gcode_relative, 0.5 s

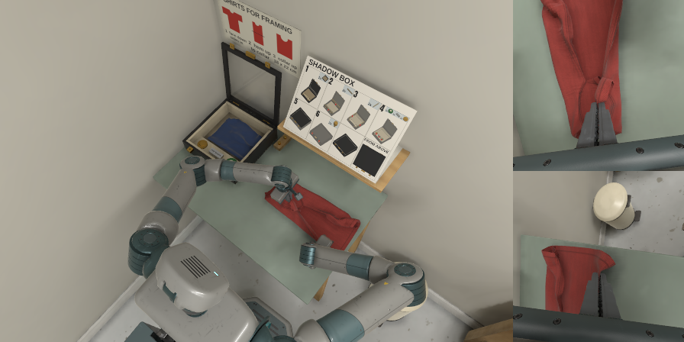R 538 -120 46, 47 -5 -88, -88 7 -47, 3. L 620 129 94, 15 -1 -99, -99 3 -15, 3. Base. Camera 61 -284 1565, 35 36 -87, 61 -79 -9

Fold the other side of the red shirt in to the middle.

T1 G91 G1 X23.8 Y-2.8 Z10.6 A0.9 B14.4 C2.1 S0.5
T2 G91 G1 X3.9 Y0.0 Z-6.6 A0.2 B0.4 C0.0 S0.9
